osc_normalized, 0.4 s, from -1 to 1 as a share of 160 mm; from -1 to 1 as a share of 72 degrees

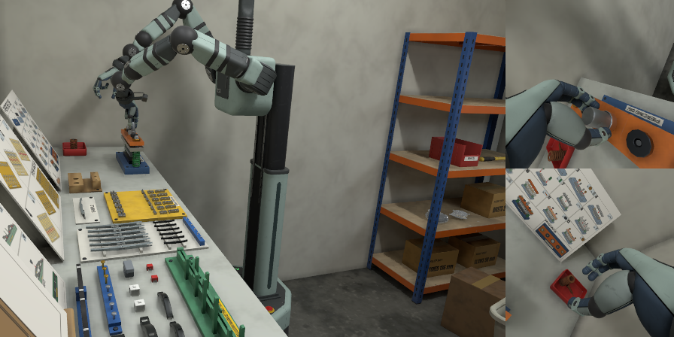R 550 -200 253, 1 0 -100, 100 2 1, 38, tips 13 14 104, 20 65 106, 5 65 105, -8 34 56. L 471 -58 158, 0 0 -100, 40 92 0, 29, tips 13 -16 104, 20 -57 105, 5 -57 105, -8 -37 46. Base. Camera 734 1629 470, -41 -87 -26, -91 40 8

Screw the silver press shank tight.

[0.000, 0.002, 0.000, 0.000, 0.000, 0.000, 0.05, 0.000, 0.000, 0.000, 0.000, 0.000, 0.000, 0.000, 0.000, 0.000, 0.000, 0.000, 0.000, 0.017, -0.005, 0.001, 0.001, 0.002, 0.641, 0.26, -0.001, -0.021, 0.005, 0.000, -0.018, 0.000, 0.000, -0.013, -0.001, 0.000, 0.014, 0.045, 0.000, 0.000, 0.000]
